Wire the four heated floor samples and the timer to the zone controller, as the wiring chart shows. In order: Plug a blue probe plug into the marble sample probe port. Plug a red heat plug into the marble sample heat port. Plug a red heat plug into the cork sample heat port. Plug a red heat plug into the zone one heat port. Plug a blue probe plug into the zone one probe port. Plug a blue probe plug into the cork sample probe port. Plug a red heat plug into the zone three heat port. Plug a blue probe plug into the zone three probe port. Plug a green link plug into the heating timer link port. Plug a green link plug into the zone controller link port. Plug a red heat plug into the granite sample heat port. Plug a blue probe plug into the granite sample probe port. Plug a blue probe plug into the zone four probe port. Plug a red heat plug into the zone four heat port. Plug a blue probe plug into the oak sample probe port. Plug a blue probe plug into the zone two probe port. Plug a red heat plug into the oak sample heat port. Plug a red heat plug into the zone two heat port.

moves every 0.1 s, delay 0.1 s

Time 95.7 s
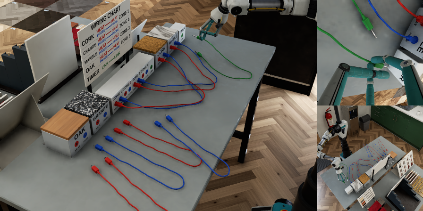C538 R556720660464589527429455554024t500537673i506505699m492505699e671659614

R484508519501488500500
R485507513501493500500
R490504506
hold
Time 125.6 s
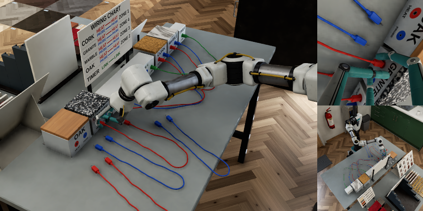C538 R451723500458587524424451543039t500537673i518510700m482510700e567672515

R535479500500505499500
R546481503500507499500
R553484505499509498500e528498524
R557489506499510498500e531499524
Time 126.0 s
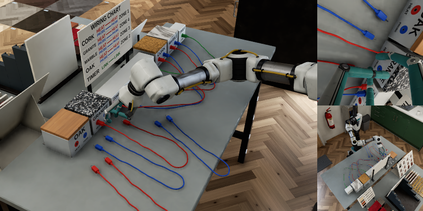C538 R463716501459587527427451548039t500537673i518510700m482510700e575672522

R558493507499510498500e533501523
R559498507499510498500e535503521
R558502507499510498500e536504519
R554504506500510498500e533503516
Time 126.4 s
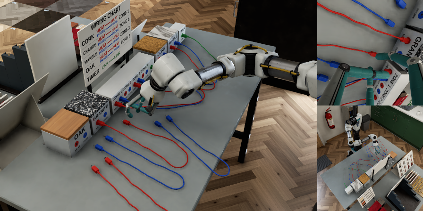C538 R484715504464588530433453557039t500537673i518510700m482510700e587673530

R548505505500509498500
R537504504500507499500
R527504503499505499500
R515502501
